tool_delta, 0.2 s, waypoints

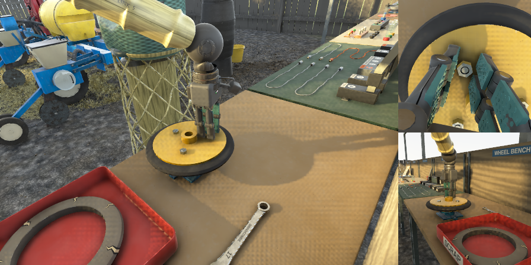R 3 353 546, 0 100 0, -41 0 -91, 24. Base. Camera 462, -4 55 83, 100 7 0

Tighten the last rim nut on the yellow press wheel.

R500500500500500500500 B500500500
